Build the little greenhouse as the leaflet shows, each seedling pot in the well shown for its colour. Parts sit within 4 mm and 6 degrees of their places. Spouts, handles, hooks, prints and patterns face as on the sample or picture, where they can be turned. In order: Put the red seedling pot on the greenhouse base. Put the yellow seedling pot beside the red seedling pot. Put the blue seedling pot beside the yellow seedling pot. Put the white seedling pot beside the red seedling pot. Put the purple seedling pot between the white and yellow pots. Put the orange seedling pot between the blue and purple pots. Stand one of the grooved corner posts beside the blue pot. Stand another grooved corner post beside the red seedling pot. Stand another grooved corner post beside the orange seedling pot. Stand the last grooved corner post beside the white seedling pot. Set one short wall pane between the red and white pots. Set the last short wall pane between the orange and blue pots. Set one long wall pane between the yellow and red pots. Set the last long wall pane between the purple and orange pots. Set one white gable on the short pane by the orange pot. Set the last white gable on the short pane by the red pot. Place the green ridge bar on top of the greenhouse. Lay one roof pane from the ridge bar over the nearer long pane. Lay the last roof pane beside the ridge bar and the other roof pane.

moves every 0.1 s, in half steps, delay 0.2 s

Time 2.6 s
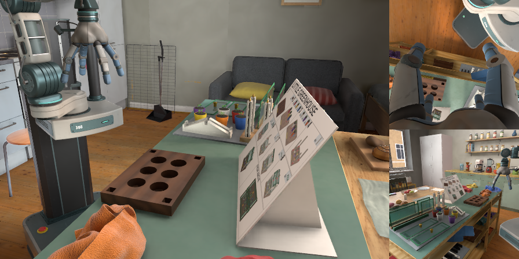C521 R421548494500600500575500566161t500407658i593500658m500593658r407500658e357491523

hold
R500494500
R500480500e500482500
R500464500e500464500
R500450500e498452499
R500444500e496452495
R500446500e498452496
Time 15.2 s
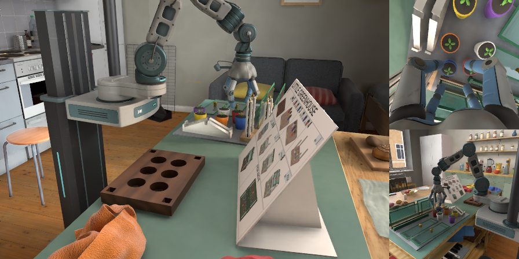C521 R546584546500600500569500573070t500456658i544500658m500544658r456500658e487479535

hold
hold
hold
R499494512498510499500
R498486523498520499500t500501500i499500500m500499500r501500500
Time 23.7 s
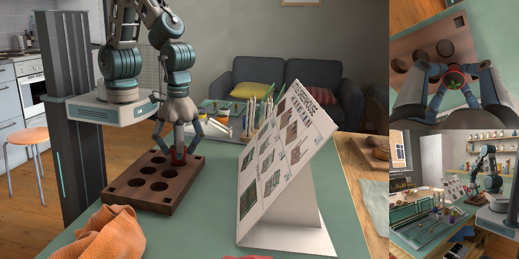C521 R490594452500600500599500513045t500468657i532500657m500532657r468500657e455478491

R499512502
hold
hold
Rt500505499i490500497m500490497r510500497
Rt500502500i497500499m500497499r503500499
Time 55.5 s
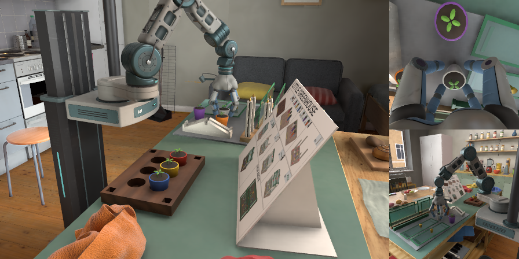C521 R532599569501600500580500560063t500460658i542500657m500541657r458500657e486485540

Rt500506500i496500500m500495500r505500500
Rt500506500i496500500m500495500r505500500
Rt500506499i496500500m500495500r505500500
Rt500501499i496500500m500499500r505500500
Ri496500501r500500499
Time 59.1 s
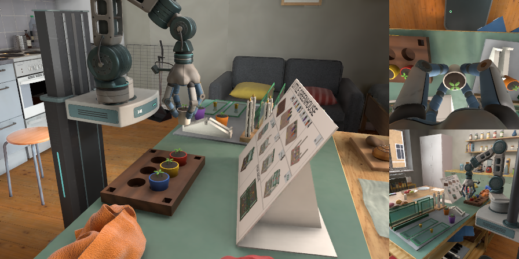C521 R491578491500600501587500550045t500470657i532500657m500533657r468500657e432473506

R451520397498504499500
R454526407
R464530421499502502500
R475532447
R485530469497502500500m499488496
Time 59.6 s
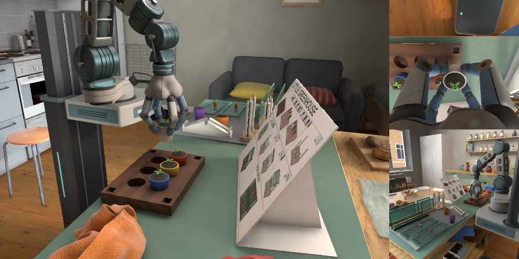C521 R479581467500600501588499548045t500470657i532500657m500533657r468500657e431474498

R495520489
hold
hold
hold
R500512500
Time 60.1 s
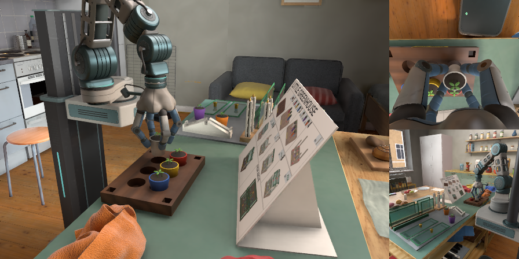C521 R475588457500600500589500547045t500470657i532500657m500533657r468500657e434476493

R498526499
R498538499
R501542498
R502536501
R500526500
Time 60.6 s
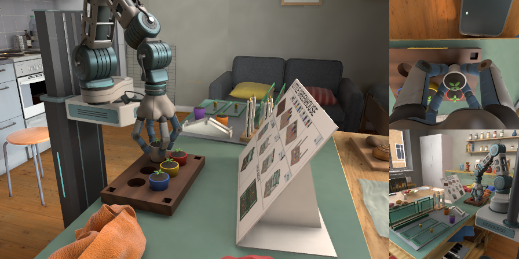C521 R474594457500600500589500546045t500470657i532500657m500533657r468500657e436477491

R500512500
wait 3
Rt500504499i494500498m499494498r506500498
Rt500499500i501500500m500499500r501500500
Rt500498500i502500500m500502500r498500500
Rt500496500i504500500m500504500r496500500
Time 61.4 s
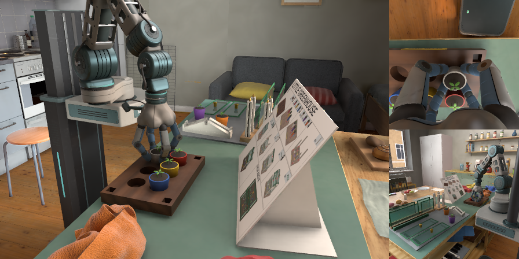C521 R475599457500600500589500546045t500470657i532500657m500534657r468500657e440479488

Rt500489500i510500500m500511500r489500500
Rt500489500i510500500
Ri506500500m500506500
Rt500497500m500501500r497500500
hold
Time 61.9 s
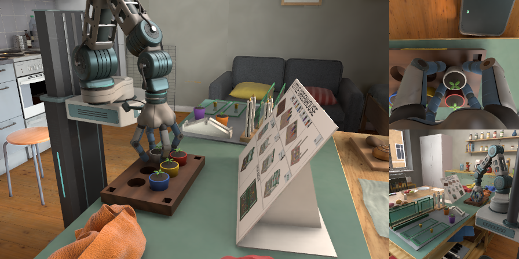C521 R475599457500600500589500546064t500459657i541500657m500542658r459500658e439479488

hold
R500486500
R499470502
R501452506
R506442512t500499500i501500500m500501500r499500500
R516440529
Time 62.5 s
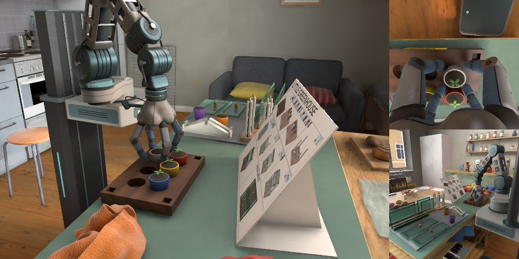C521 R474596457500600500589500546068t500456657i543500657m500544658r457500658e438478490

R523446549
R532454571
R540460587
R545468595
R545476598
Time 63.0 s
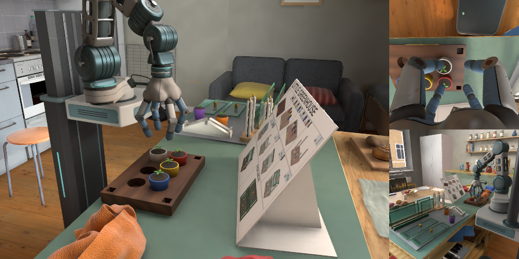C521 R479582466500600499589500546070t500456657i544500657m500544658r456500658e431474500

R541482600503500500500
R540486601
R536490603
R533494604
R529496606502502501500
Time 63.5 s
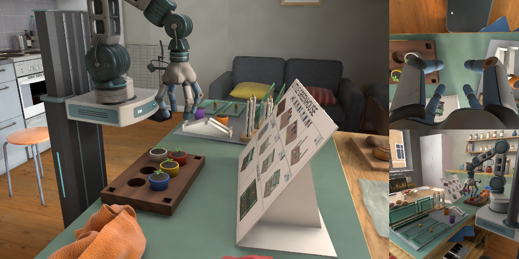C521 R490575492500600499589500546070t500456657i544500657m500544658r456500658e430473507

R528500607
R525504608
R522506605
R519508606
R518510607
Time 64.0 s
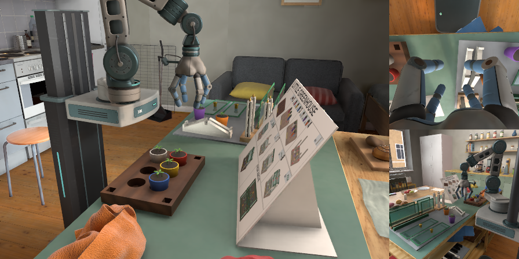C521 R498575520500600499589501545070t500456657i544500657m500544658r456500658e437473509

R517512609
R515514608501502498500
R516518606
R516522603
R515528595e559510555
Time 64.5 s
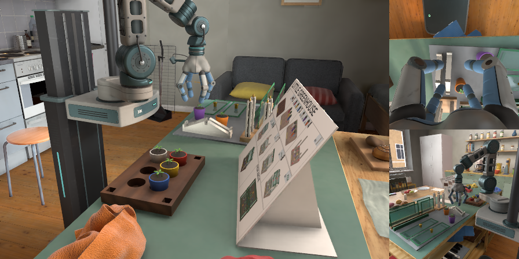C521 R502577545500600499589501545070t500456657i544500657m500544658r456500658e451473517

R511532580
R505534551
R506530529
R503518512
hold
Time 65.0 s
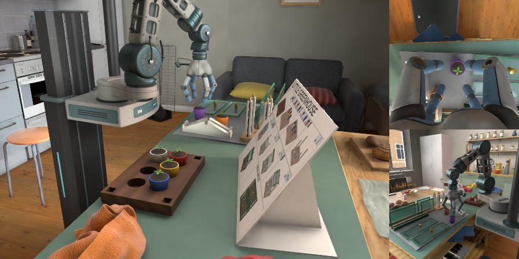C521 R505585570500600499590500544070t500456657i544500657m500545658r456500658e465475531

R498500499
hold
hold
R501512498
R500524497
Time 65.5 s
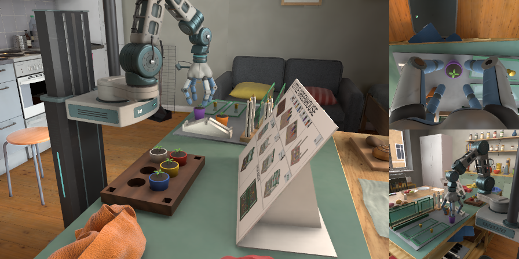C521 R506587572500600500590500544070t500456657i544500657m500545658r456500658e467475533

R500538497
R498546499
R500542500
R502528501
R500514500
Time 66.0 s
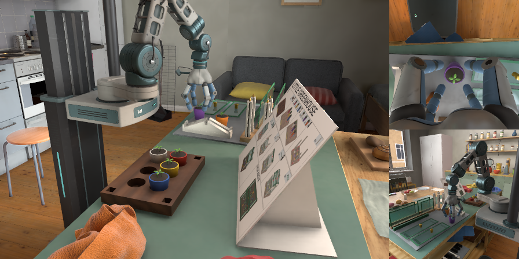C521 R506595571500600500590500545070t500456657i544500657m500545658r456500658e471477536

hold
hold
Rt500505500i496500500m500495500r505500500
hold
Ri496500500m500495500r505500500
Rt500505500i496500500m500495500r505500500
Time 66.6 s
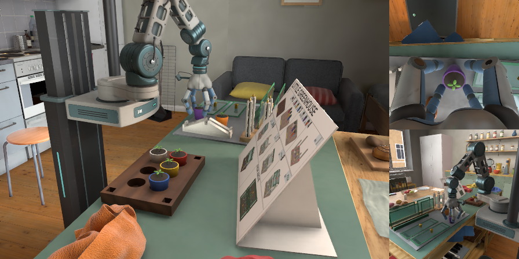C521 R506599572500600500590500545070t500456657i544500657m500544658r456500658e473478539

Ri496500500m500495500r505500500
Rt500504500i496500500m500495500r505500500
Rt500504500i496500500m500495500r505500500
Rt500504500i496500500m500495500r505500500
Rt500504500i496500500m500495500r505500500
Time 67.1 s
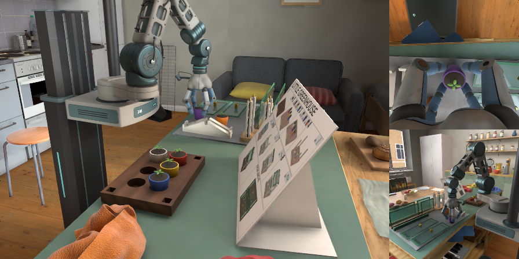C521 R506599572500600500590500545053t500464657i537500657m500536658r464500658e473478538

Rt500499500i496500500m500499500r501500500
Rt500501500i499500500m500497499r503500499
Rt500504498i495500498m500492497r508500497
Rt500508497i490500496m500488495r513500495
Rt500509497i488500496m500487495r514500495
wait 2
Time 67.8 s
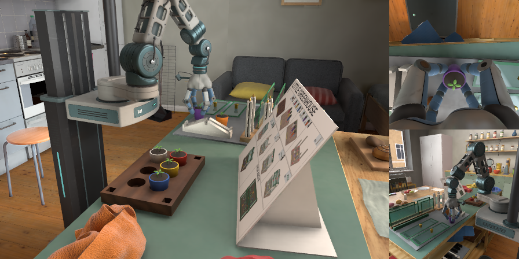C521 R506599572500600500590500545045t500468657i533500657m500532657r469500657e473478539

R501484498
R499468494
R497456478
R492452457
R491454428
R486458408
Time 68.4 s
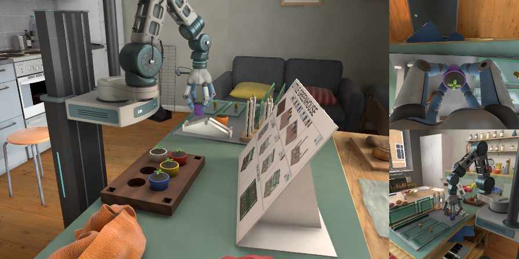C521 R506593570500600500590500545045t500468657i533500657m500532657r469500657e469476534

R484466397
R485472392
R485478389499500502500
R482480390
R481482391
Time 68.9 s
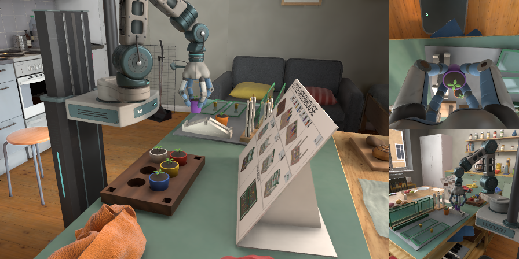C521 R502582544500600500589499545045t500468657i533500657m500532657r469500657e453473517

R481484391
R479484390
R476484391
R473486391498498499500e461500482
R472488393
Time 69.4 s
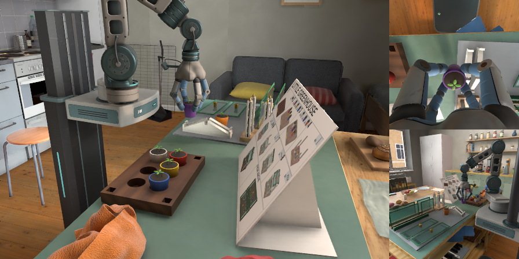C521 R496578515500600501589500545045t500468657i533500657m500532657r469500657e438473509

R467488394
R468490395
R465490395
R461492394499500502500
R458492395
